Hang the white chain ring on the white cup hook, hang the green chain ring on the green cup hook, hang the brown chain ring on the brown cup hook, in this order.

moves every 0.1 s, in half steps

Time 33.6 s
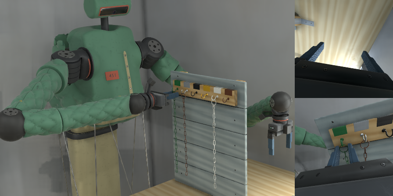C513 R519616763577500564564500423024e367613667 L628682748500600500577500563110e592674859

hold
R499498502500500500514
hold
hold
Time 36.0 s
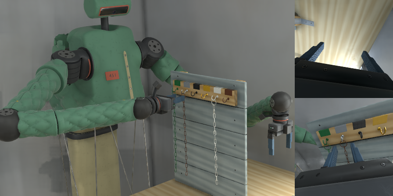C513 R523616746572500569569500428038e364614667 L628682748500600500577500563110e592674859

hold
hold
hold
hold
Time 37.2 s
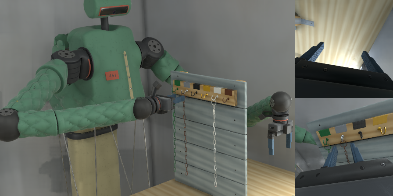C513 R523616746572500569569500428038e364614667 L628682748500600500577500563110e592674859

R517498521500500500496
R523498526
R524498524
R517498521
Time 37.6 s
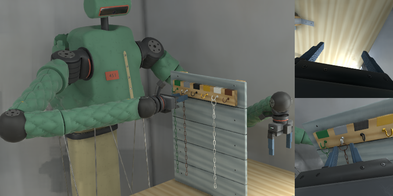C513 R527616751572500569569500428034e371614666 L628682748500600500577500563110e592674859

R509498512
hold
hold
R498496503499500502485
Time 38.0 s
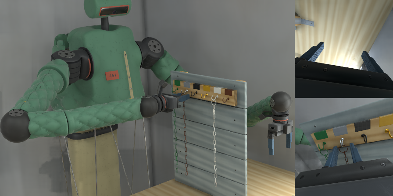C513 R529616752572500569569500428034e373614666 L628682748500600500577500563110e592674859

hold
R499498502
hold
hold
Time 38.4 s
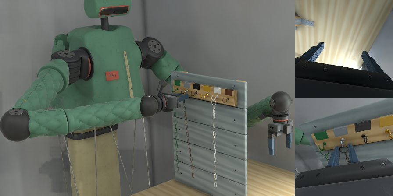C513 R529616752572500569569500428024e373613665 L628682748500600500577500563110e592674859

hold
hold
hold
hold
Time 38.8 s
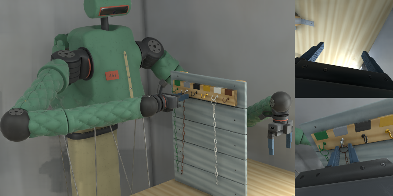C513 R529616752572500569569500428024e373613665 L628682748500600500577500563110e592674859

hold
hold
hold
hold
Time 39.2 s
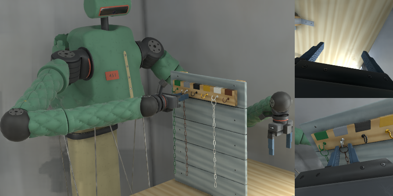C513 R529616752572500569569500428024e373613665 L628682748500600500577500563110e592674859

hold
hold
hold
hold
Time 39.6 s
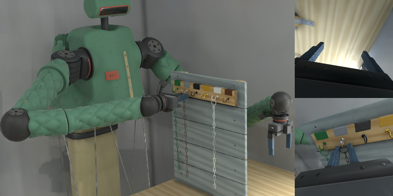C513 R529616752572500569569500428024e373613665 L628682748500600500577500563110e592674859

hold
hold
hold
hold
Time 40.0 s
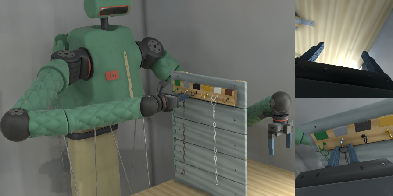C513 R529616752572500569569500428024e373613665 L628682748500600500577500563110e592674859

hold
hold
hold
hold
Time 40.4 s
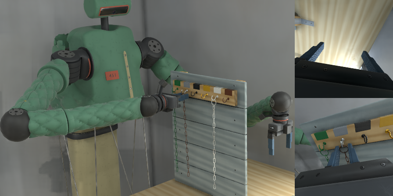C513 R529616752572500569569500428024e373613665 L628682748500600500577500563110e592674859

R499498502494504505500
R497496500489506511500
R497494500486506515500
R499494502485504516500
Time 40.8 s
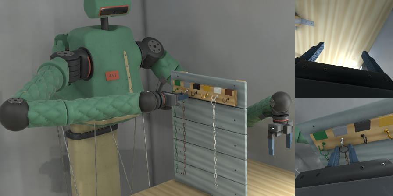C513 R529616752574509566567500425024e374600663 L628682747500600500577500563110e592674859

R499494502485504516500e520398490
R497494500485506516500
R496494502486504517500e526390500
R496496502485502519500e529394505
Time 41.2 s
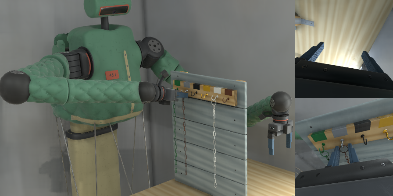C513 R528615752574525562564500423024e377576662 L628682748500600500577500563110e592673859

R497494500484502518500
R497494500482502519500e533380516
R497494500481500521500
R496494502480500525500e543384529
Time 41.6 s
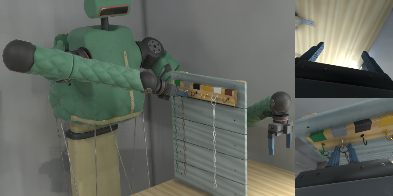C513 R528615751570542558563500423024e383549666 L628682748500600500577500563110e592674859

R496494502479500527500
R496494499475500529500e553380546
R496492499474500530500
R494488498474500530500
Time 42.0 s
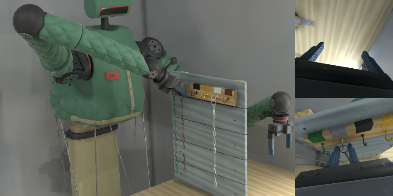C513 R528614751561562550563500423024e393520677 L628682748500600500577500563110e592674859

R493486499477500530500
R491484495480500525500
R490480487485500516500
R491478475490500510500
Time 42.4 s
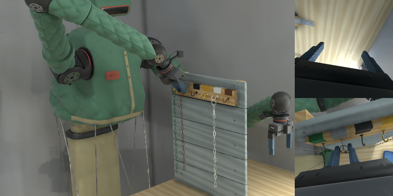C513 R527611749546580538563500423024e398502689 L629682748500600500577500563110e592674859

R498480460
R509484449
R528490441
R542494439
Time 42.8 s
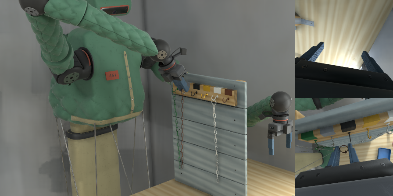C513 R528608740545582536563500423024e396507686 L628682748500600500577500563110e592674859

R551498438e533544470
R552496437e538542474
R552496437e538544474
R549496437e541546474
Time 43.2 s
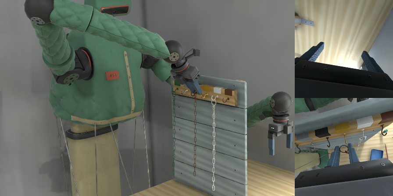C513 R541607724544582536564500423024e401514681 L629682748500600500577500563110e592674859

R549496434e544546476
R549498434
R551500438
R548500448
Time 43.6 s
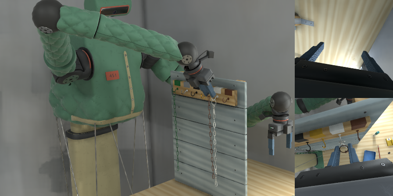C513 R553608710544582537564500423024e408521677 L628682748500600500577500563110e592674859

R544504466
R538506481e555526495
R528506494
R517504498
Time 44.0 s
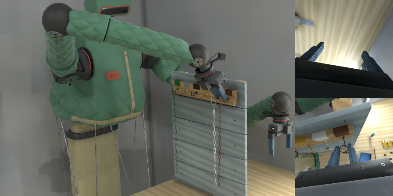C513 R562609705544582536563500423024e416524677 L629682748500600500577500563110e592674859

hold
hold
hold
R497496500
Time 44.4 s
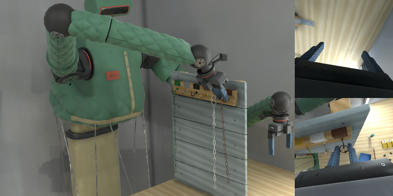C513 R563610705545582536563500423024e417525677 L628682748500600500577500563110e592674859

hold
hold
hold
R494496501
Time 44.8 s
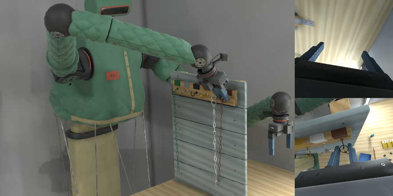C513 R563610705545582536563500423024e417525677 L629682748500600500577500563110e592674860

hold
R496496499
hold
hold
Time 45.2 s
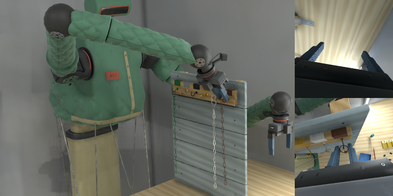C513 R563610705545582536563500423024e417525677 L628682748500600500577500563110e592674859

hold
hold
hold
hold
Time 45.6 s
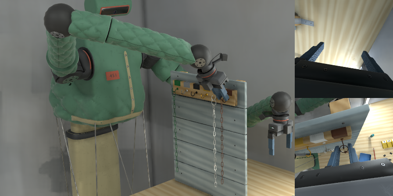C513 R563610705545582536563500423024e417525677 L629682748500600500577500563110e592674859

hold
hold
hold
hold
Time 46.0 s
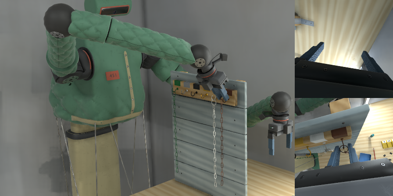C513 R563610705545582536563500423024e417525677 L629682748500600500577500563110e592674859

hold
hold
hold
hold
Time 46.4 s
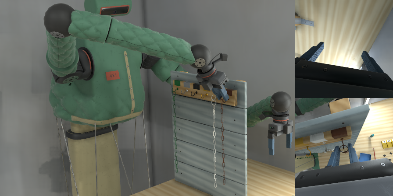C513 R563610705545582536563500423024e417525677 L629682748500600500577500563110e592674859

hold
hold
hold
hold
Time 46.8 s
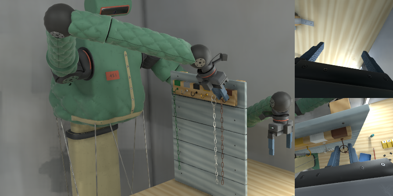C513 R563610705545582536563500423024e417525677 L629682748500600500577500563110e592674859

hold
hold
hold
hold
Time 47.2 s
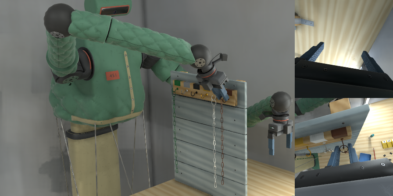C513 R563610705545582536563500423024e417525677 L629682748500600500577500563110e592674859

hold
hold
hold
hold
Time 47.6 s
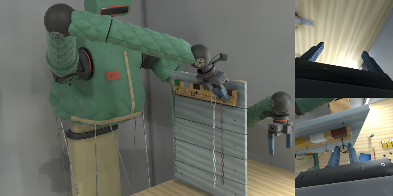C513 R563610705545582536563500423024e417525677 L629682748500600500577500563110e592674859

hold
hold
hold
hold
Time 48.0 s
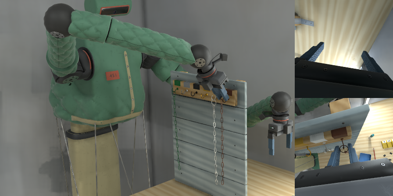C513 R563610705545582536563500423024e417525677 L629682748500600500577500563110e592674859

hold
hold
hold
hold
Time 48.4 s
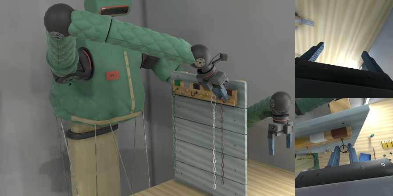C513 R563610705545582536563500423024e417525677 L629682748500600500577500563110e592674859

hold
hold
hold
hold
